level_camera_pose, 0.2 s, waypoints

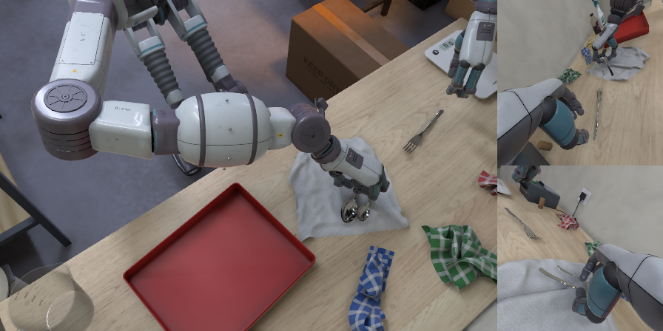R 255 912 460, 13 99 -5, 91 -14 -39, 6, tips 24 39 134, 27 77 135, 9 54 93. L 504 813 712, 1 100 -1, 16 1 99, 34, tips 21 -31 153, 29 -85 155, 6 -85 155. Base. Camera 1790, 0 87 50, 100 0 0
R564728365513599495591486461006t500500500i500500500m500500500 L626703428501600499516501599034t500500500i500500500m500500500 B500500500

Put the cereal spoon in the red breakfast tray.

R564729365513599495591486461006t500500501
